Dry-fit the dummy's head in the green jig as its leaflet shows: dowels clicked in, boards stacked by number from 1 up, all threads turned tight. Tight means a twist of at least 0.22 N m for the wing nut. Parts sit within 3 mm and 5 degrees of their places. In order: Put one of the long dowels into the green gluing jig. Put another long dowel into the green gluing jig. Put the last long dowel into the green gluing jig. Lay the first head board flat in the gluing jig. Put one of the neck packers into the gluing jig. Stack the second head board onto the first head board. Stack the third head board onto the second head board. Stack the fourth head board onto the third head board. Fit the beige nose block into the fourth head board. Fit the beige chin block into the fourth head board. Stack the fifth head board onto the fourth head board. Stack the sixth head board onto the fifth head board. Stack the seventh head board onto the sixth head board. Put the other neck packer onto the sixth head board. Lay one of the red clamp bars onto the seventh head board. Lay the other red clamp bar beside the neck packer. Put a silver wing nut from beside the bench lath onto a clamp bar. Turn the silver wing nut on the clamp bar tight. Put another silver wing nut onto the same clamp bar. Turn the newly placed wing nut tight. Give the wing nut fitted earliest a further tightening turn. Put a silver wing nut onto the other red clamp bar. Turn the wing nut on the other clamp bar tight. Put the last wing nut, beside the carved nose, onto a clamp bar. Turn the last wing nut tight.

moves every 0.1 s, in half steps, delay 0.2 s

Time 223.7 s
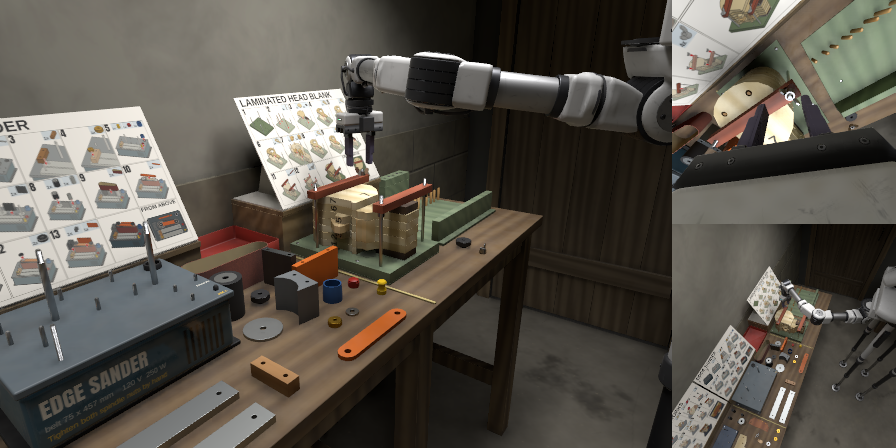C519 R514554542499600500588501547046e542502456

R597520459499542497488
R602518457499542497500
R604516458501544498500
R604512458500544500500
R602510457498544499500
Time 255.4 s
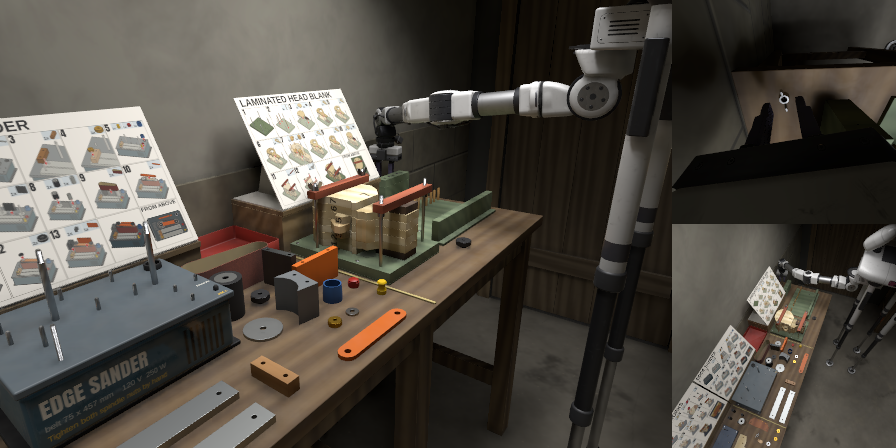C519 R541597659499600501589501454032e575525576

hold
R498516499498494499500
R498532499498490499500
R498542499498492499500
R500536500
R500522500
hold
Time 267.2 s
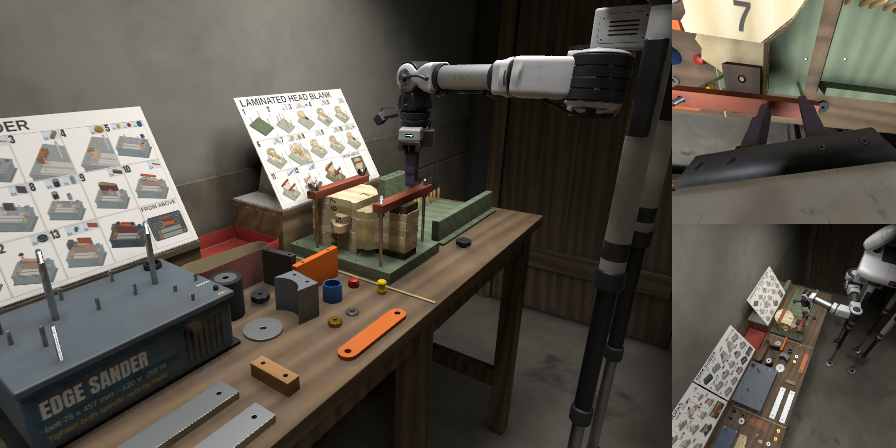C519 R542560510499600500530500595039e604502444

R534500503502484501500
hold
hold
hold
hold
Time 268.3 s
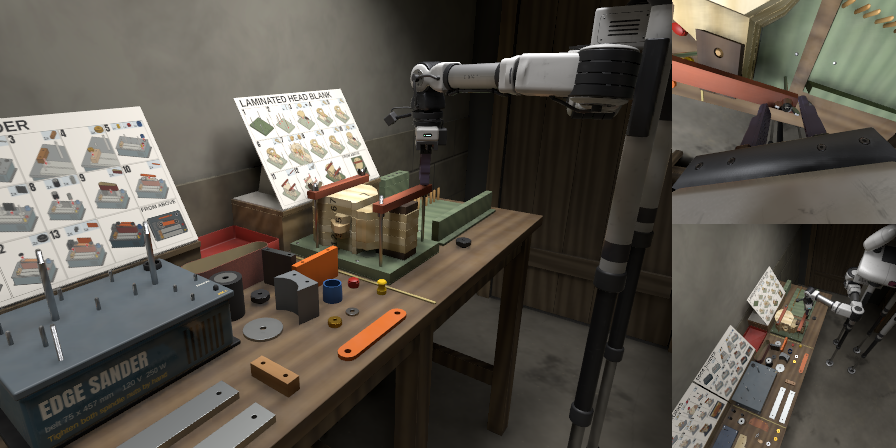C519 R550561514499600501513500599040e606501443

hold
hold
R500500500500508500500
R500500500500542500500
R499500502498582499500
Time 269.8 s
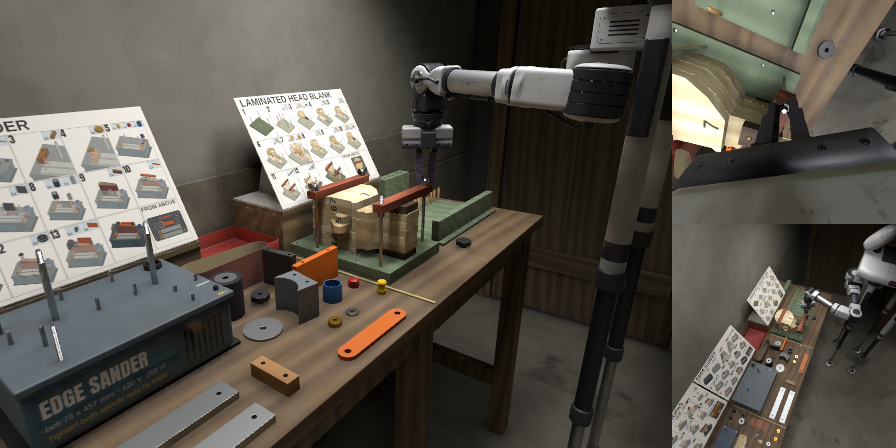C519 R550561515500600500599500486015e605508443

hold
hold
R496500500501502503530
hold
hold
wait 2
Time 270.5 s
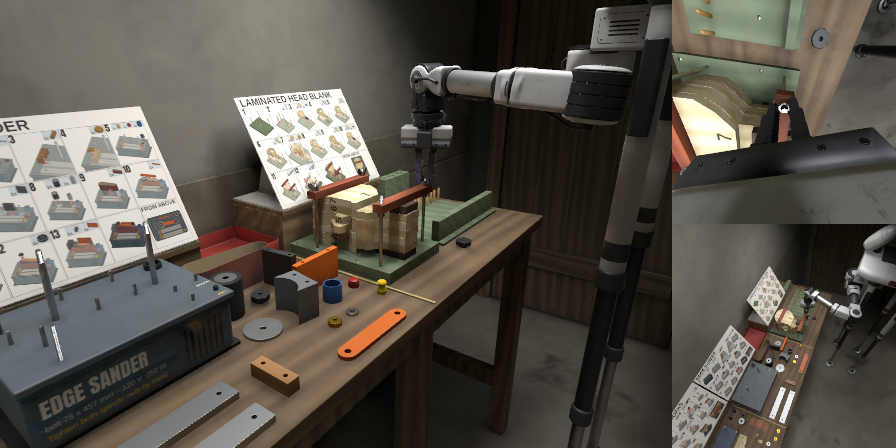C519 R550561515500600500595500470015e605509443

R500500500
R501496498
R497472496
R493448488500496500500
R472444460500486500500
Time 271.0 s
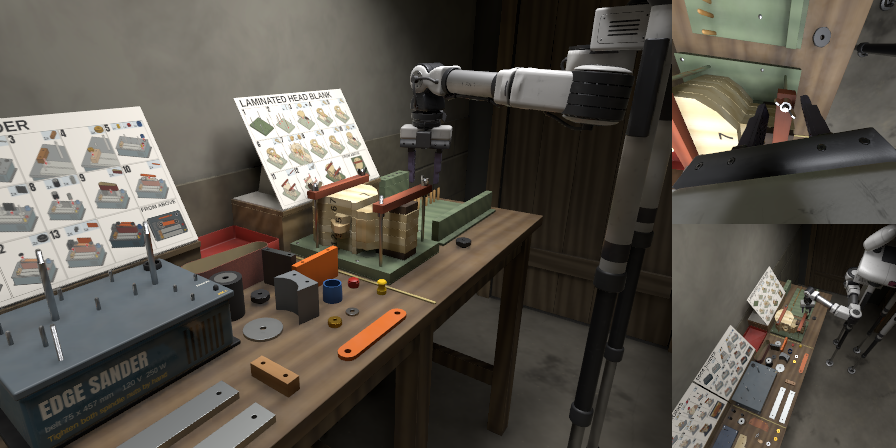C519 R550561515499600501595501469045e605509443

R453456431498476499503
R438474411500470500500
R435488405500468500500
R433494404500466500500
R433496404500466500500
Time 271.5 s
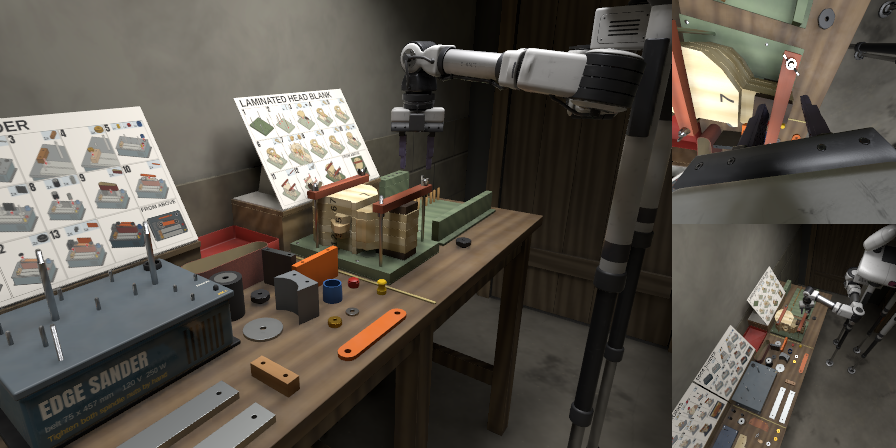C519 R542550503499600500598501482045e608503442

R432500406500468500500
R436506407497468501500
R439524414497470501500
R443544420499472502500
R446566428500474500500
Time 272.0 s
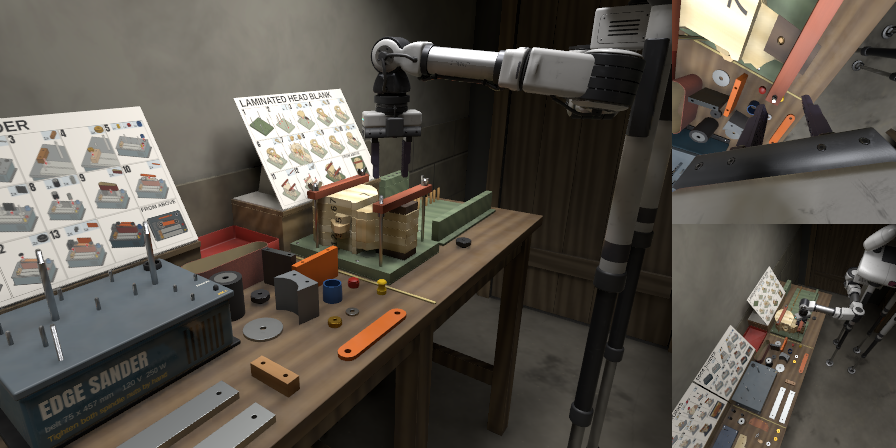C519 R525550479500600501599500511048e607503442

R450578432500476500500
R451586435497478501500
R455584436497478501500
R461570448499482502500
R470552461499486502500
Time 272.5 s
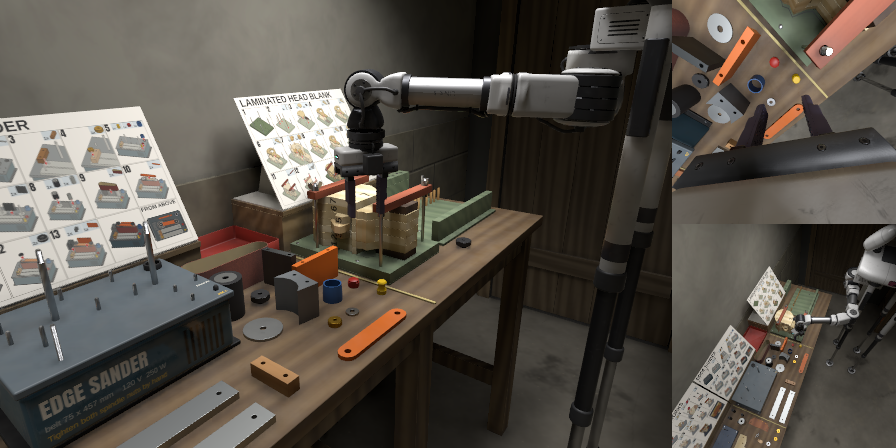C519 R512565460500600501594500533048e601510445

R483528479499492502500
R494512495
hold
hold
hold
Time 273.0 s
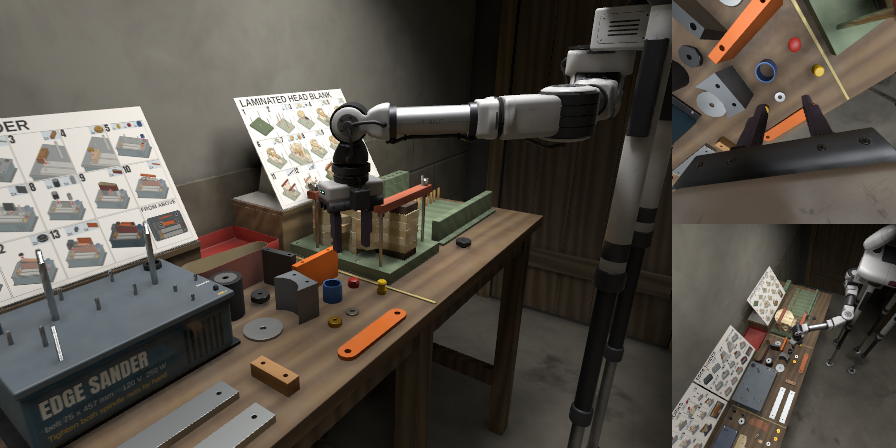C519 R505576451499600501590500543048e596516448

B500502500
B500504500
B499507500
B499510500
B499513500
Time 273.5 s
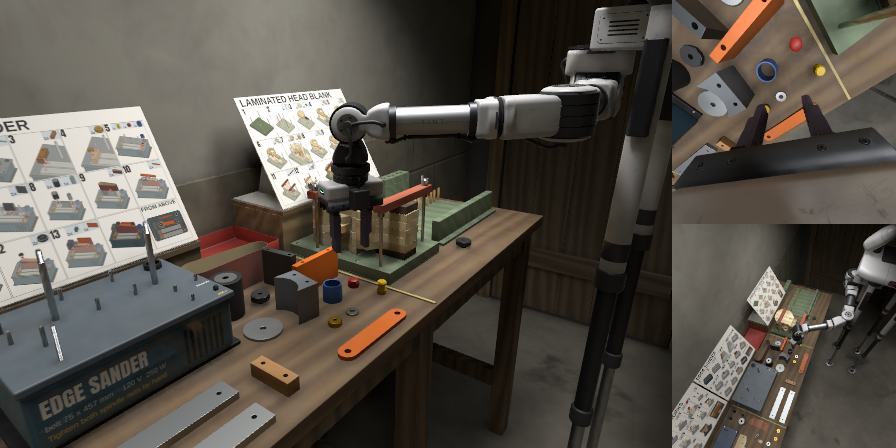C519 R505576451499600500590501543048e596516447

B499516500
B498519500
B498521500
B498524500
B498527501
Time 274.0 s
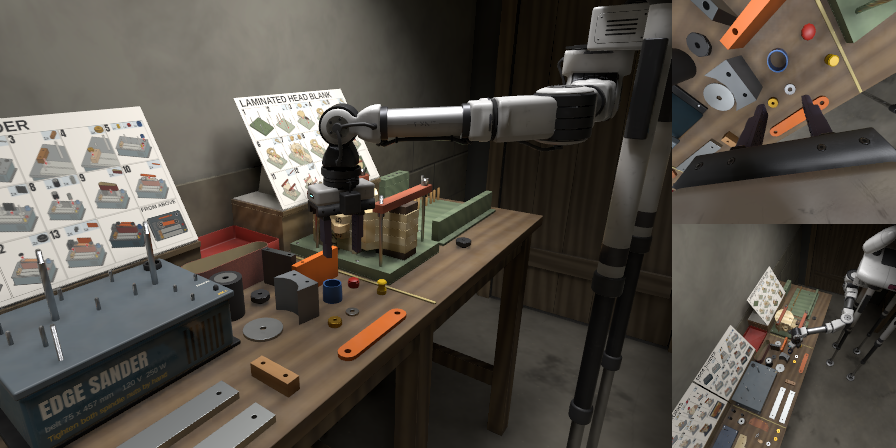C519 R500576444499600500590501543048e592516441

B498529501
B497531500
B497534500
B497536500
B497538501
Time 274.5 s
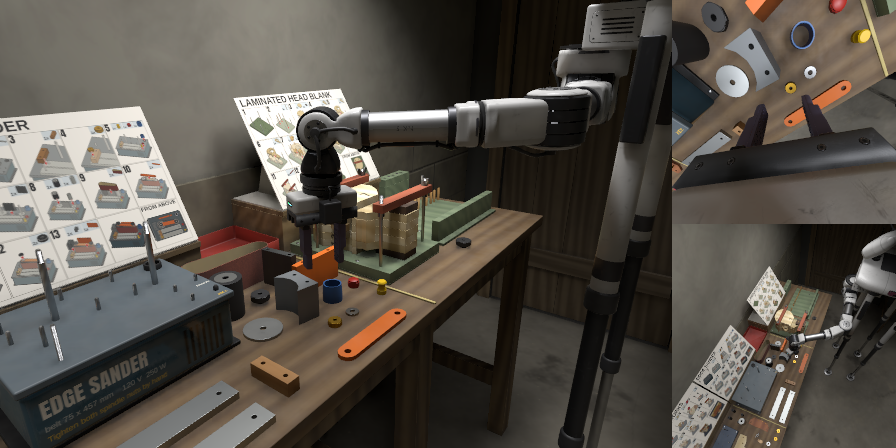C519 R492576433499600500590501543048e584516430

B497540500
B497541500
B497543500
B496544501
B496546501
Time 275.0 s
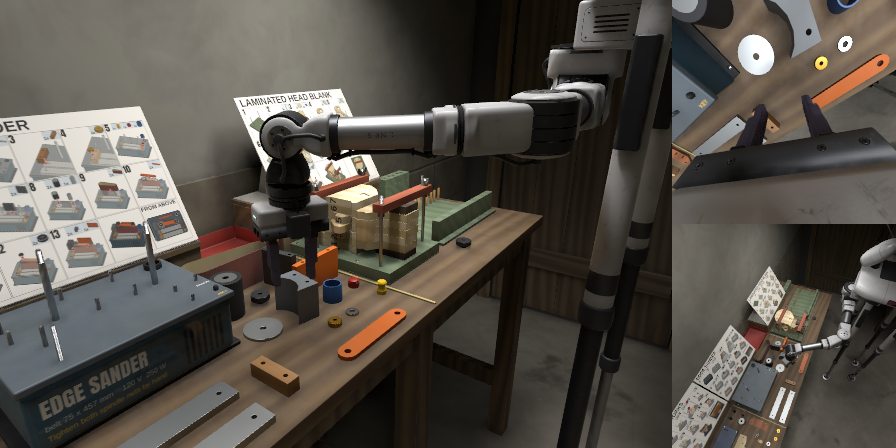C519 R480576416499600500590501543048e572516415

B496546501
B496547500
B496548500
B496549500
B496549501
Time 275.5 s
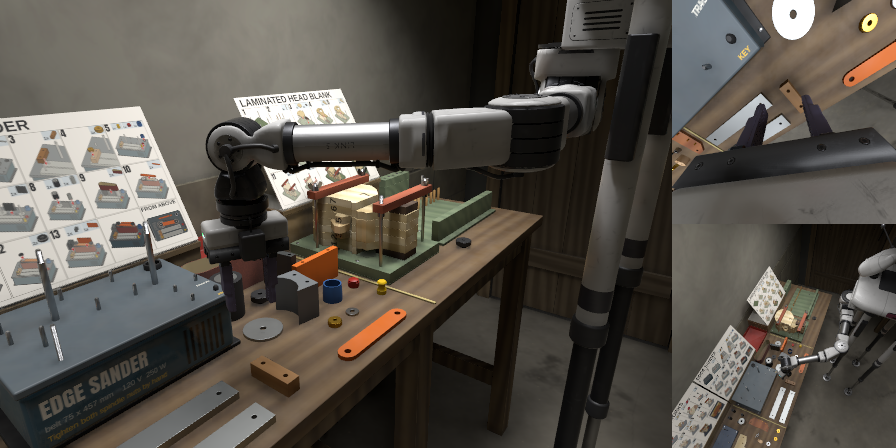C519 R466576397499600500590501543048e558516396

B496549501
B496549500
B496549500
B496549500
B496548501
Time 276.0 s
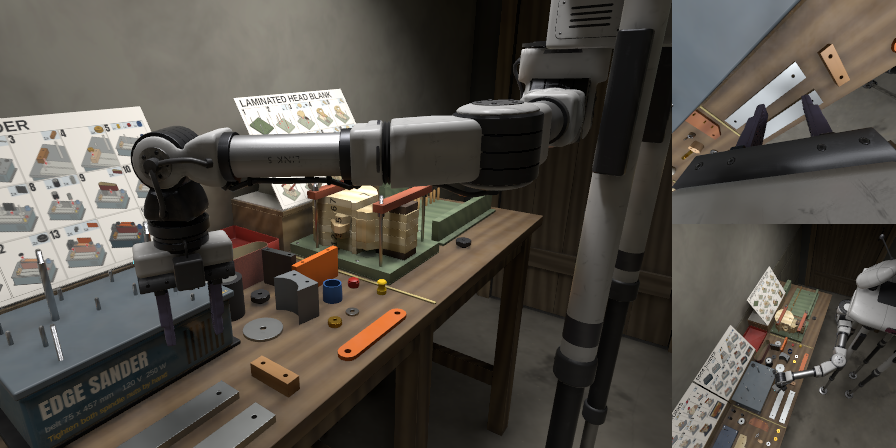C519 R451576377499600500590501543048e543516375

B497547501
B497546501
B496545500
B496543500
B496542500
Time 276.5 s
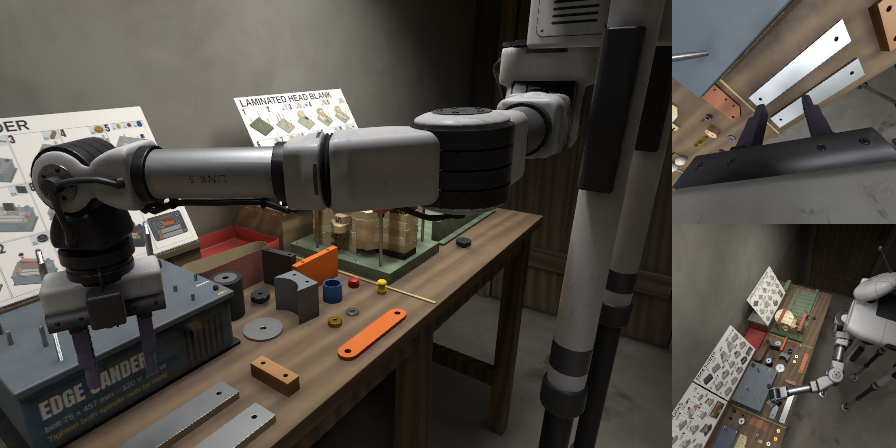C519 R436576357499600500590501544048e529516356

B497540500
B497539500
B497537501
B497535501
B498532500
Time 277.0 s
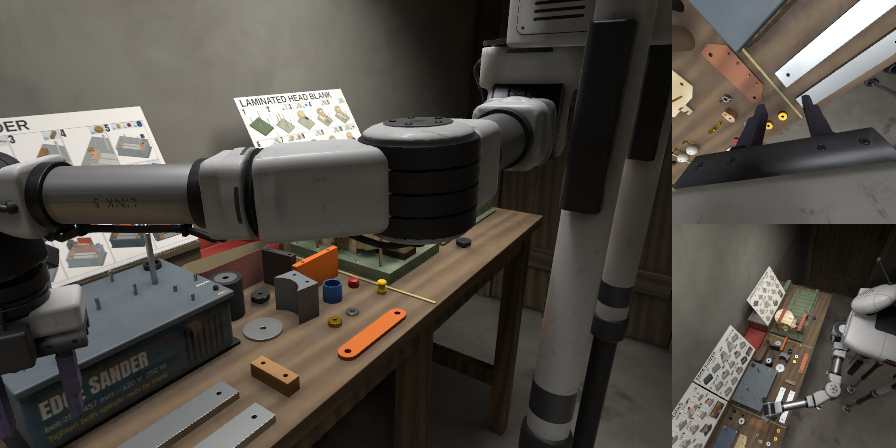C519 R424576340499600500590501544048e516516339

B498530500
B498528500
B498526500
B498523500
B498520501
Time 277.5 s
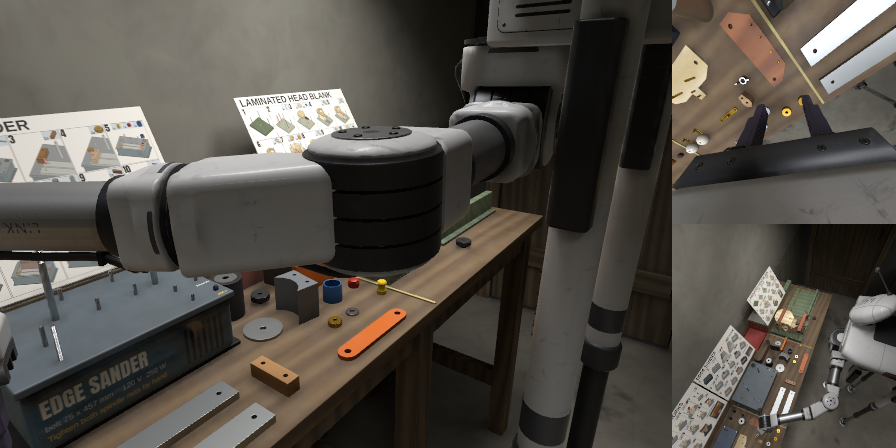C519 R415576327499600500590501544048e507516325

B498517501
B499514500
B499511500
B500508500
B500505500
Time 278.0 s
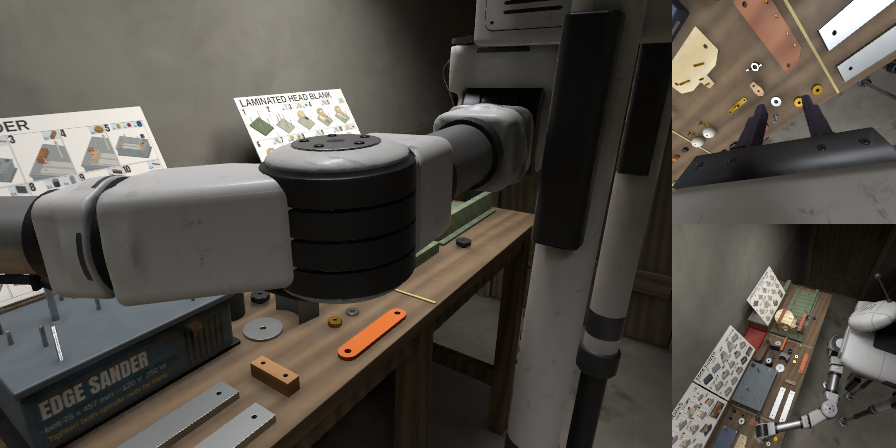C519 R409576319499600501590501544048e501516317

hold
hold
hold
R500476500
R496460500
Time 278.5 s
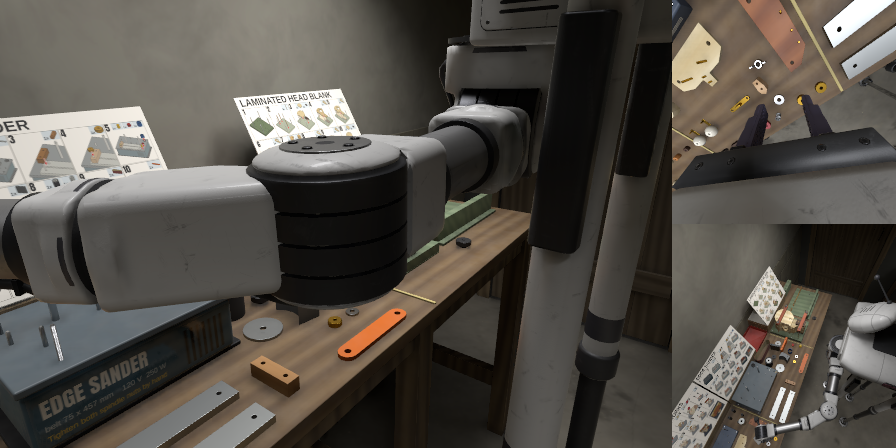C519 R408576318499600500590501544048e499516315

R479484507
R461534516
R445570522
R443580521500502500500
R451574518
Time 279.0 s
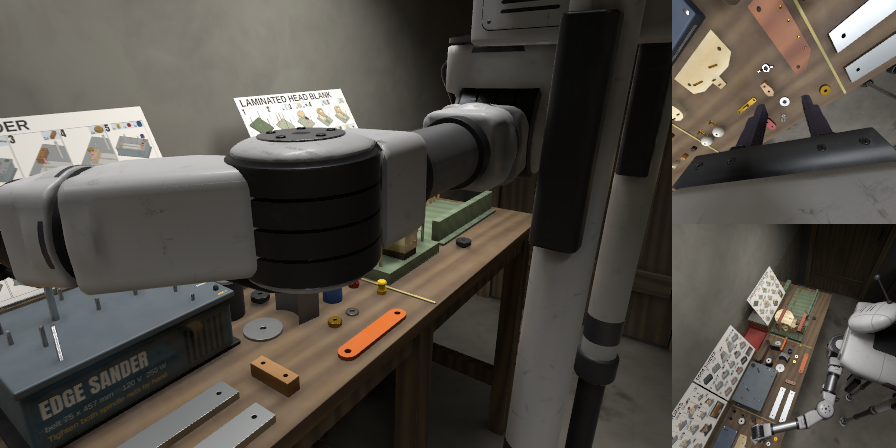C519 R403576320499600501590501544048e496515318

R463568513
R479558507
R492546503
R500526500
R500510500
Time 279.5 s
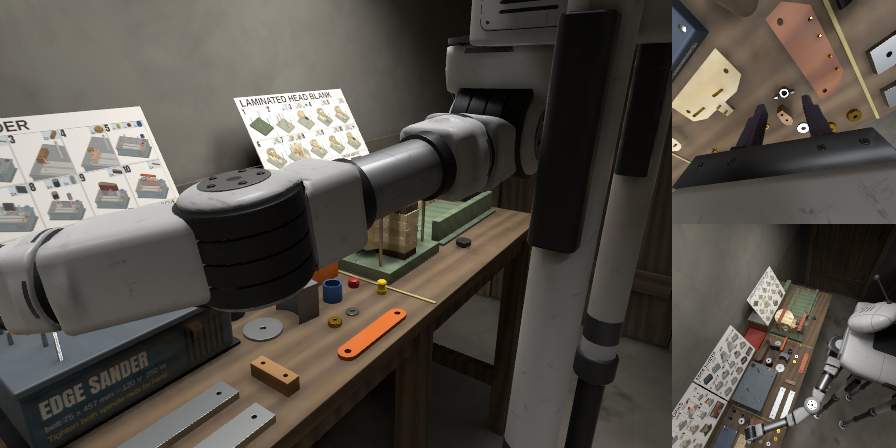C519 R393594324499600501590500543048e484524329

hold
hold
hold
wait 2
R499510502499490497500
R498520504499480497500
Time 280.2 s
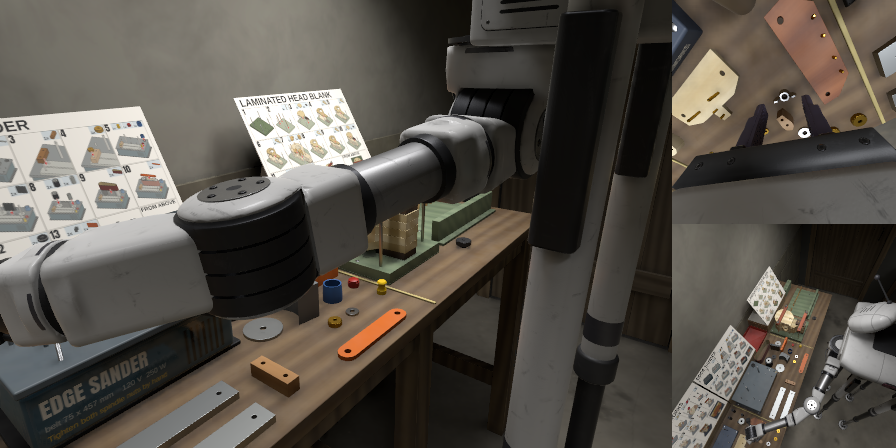C519 R393596324499600501590501543048e484526330

R500528504499482497500
R502528501
R500528500
R500524500
R499516502
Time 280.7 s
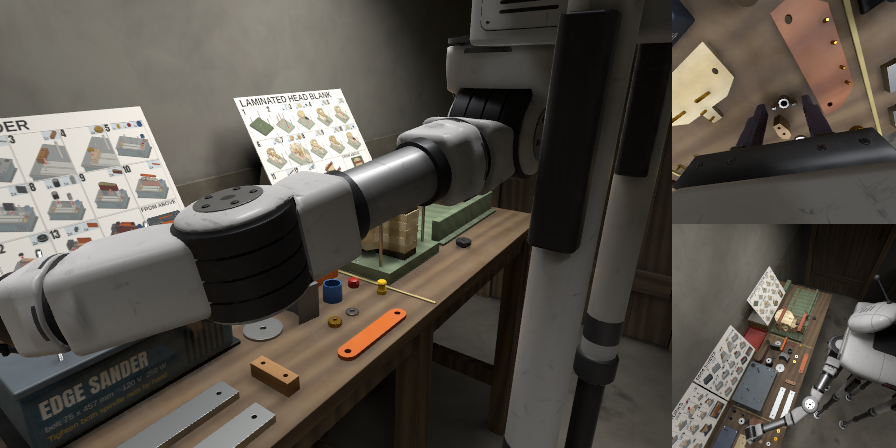C519 R394601324501600500585499552048e482528332

R500506500
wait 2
R500500500500500500460
R500500500500500500460
R500500500500500500460
hold
R500500500500500500460
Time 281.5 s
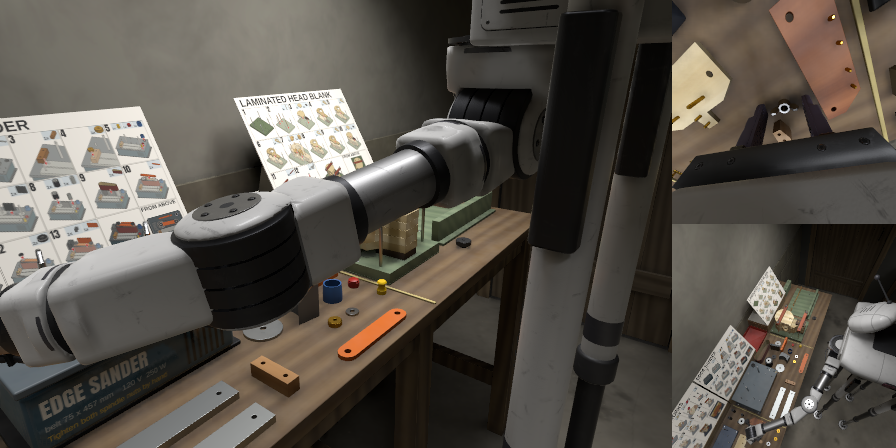C519 R393604324500600500585500552048e482530333

R500500500500500500490
R500500500500500500490
R500500500500500500490
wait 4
R503470504
R509438509
R524418528
R543418548
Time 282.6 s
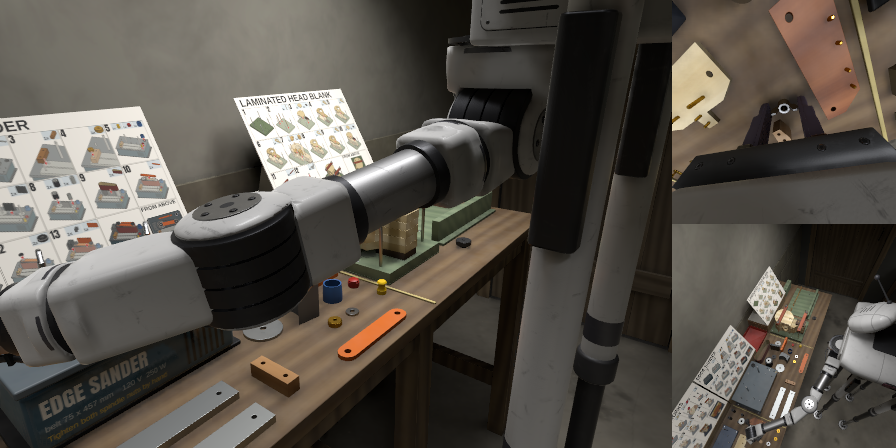C519 R394603324501600500585500552036e482529332

R554418562
R557420566
R558422568
R561428570
R564438574e531476477
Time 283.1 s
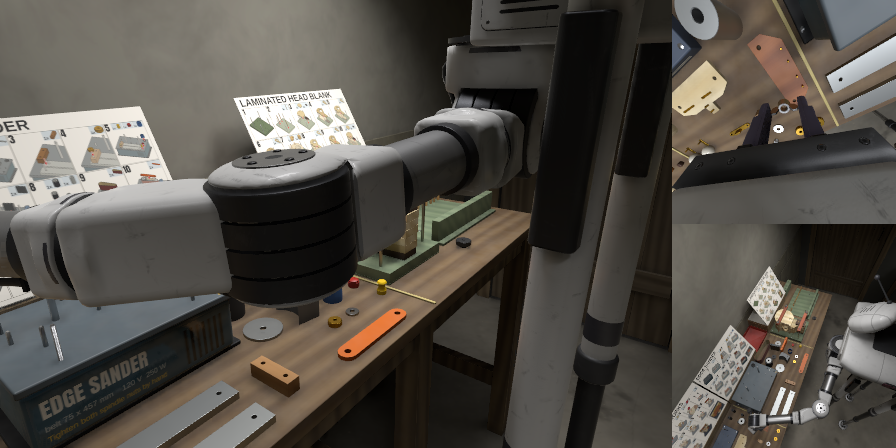C519 R404582336500600499585501552036e493518320

R566450579502500501500
R570464585
R573474587
R576480591
R576482591
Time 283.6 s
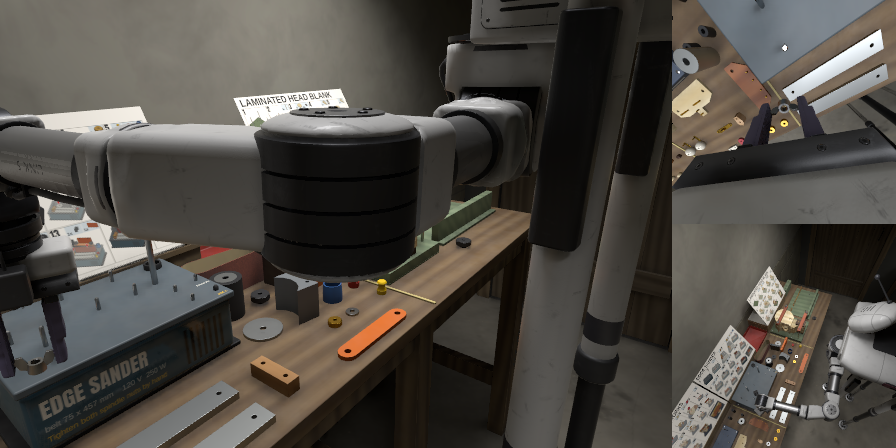C519 R420567355499600500585501552036e501511314

R576482591
R576482591
R576482591
R575482592
R575482592
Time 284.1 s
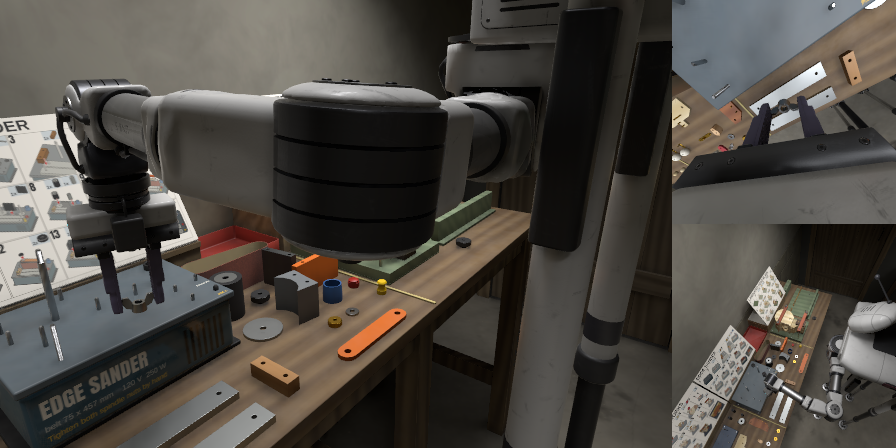C519 R439563378499600500585501552036e503508313

R576482591
R574482590e462488528
R574482590e454490535
R576484591e448486543
R576482591e444474555
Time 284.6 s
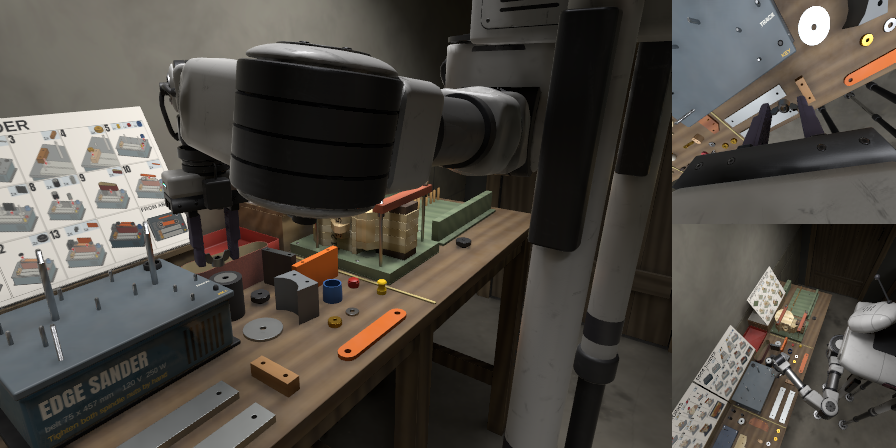C519 R459558401499600500585501552036e496503318

R575482588
R575482588
R576482591
R574482590
R574482590
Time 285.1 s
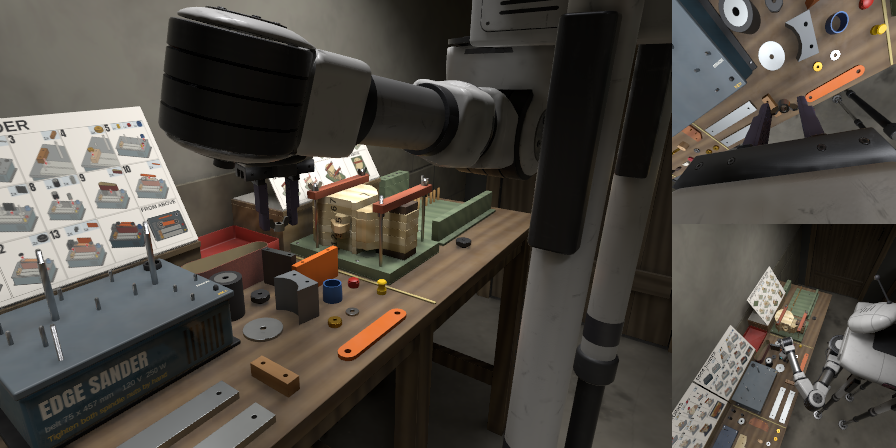C519 R478554423499600500585501552036e482497333

R575482588
R576482591
R576484591
R574488590e474472630
R574490590e476498635
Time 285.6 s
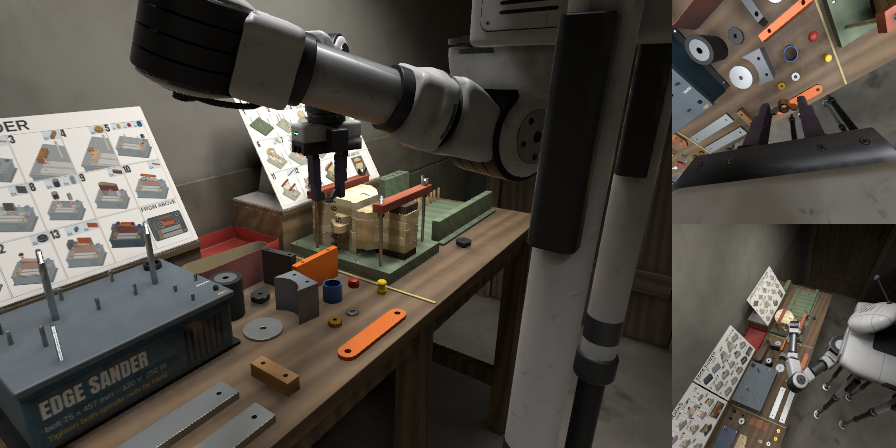C519 R497549446499600500585501552036e469487360

R574492590502500501500e481514640
R573496587e496508636
R565506576
R552516559
R528530534
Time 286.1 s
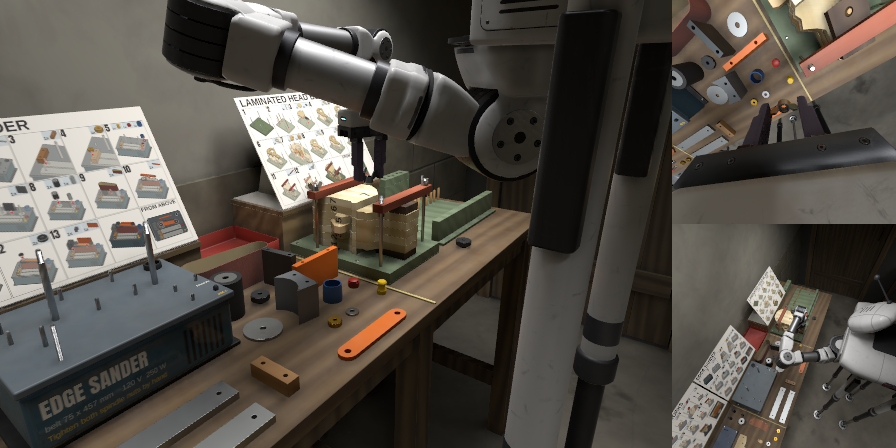C519 R516547469499600500585501552036e464485395

R509540513
R500530500
R500512500
hold
R500500500
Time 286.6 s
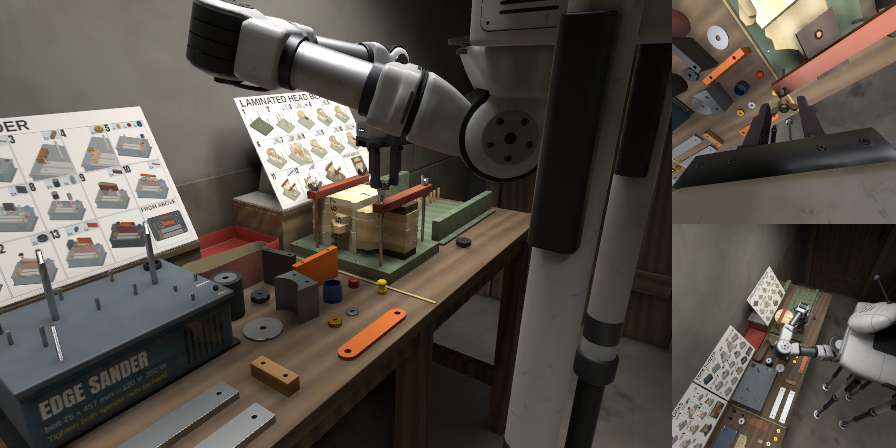C519 R523554477499600501585500552036e465486408

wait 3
R494508508
R490518515
R491522513
R496518507
R498518504
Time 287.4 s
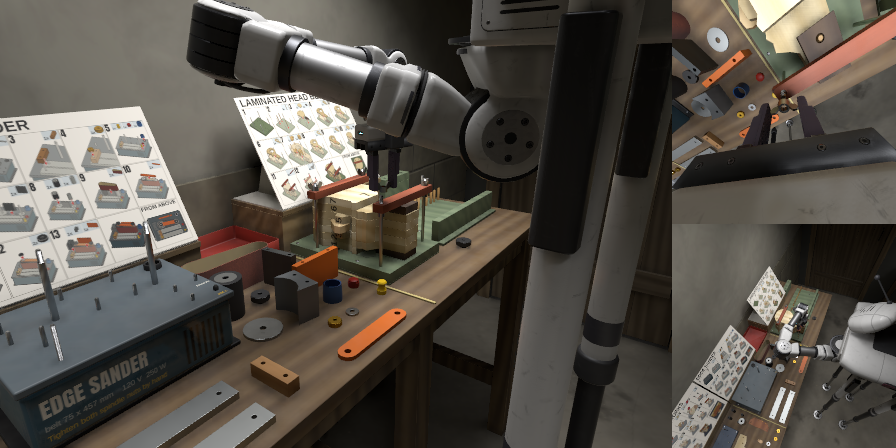C519 R522555478499600501585500552036e465487409

R499520502
R500518500
R500514500
hold
R500506500
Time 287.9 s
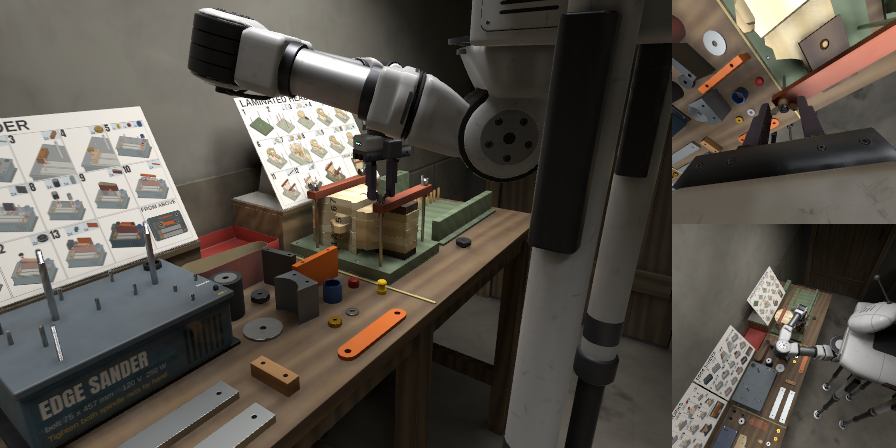C519 R522560480499600501585500552036e465489410

hold
hold
R500504500500550500500
R500504500500600500500
R500504500497626501500
R500504500497618501510
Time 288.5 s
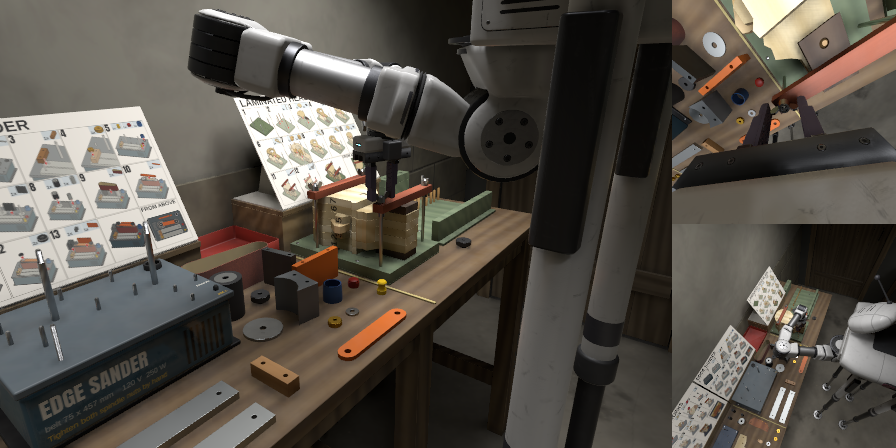C519 R522561480499600501590500543036e465490410

R500504500499578502500
R498504499500534500500
hold
hold
hold
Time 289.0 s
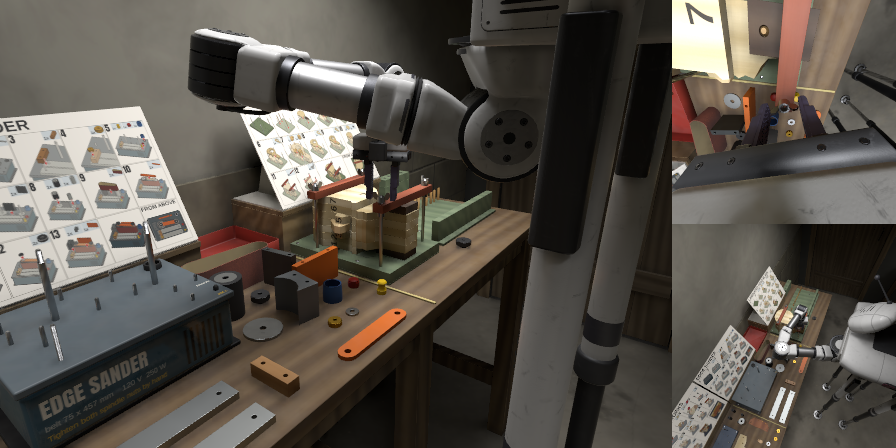C519 R522561479499600501594501467046e463495411

R499498497
R492494485
R484490474e491504464
R475492479
R468498493
R462500506500502500500
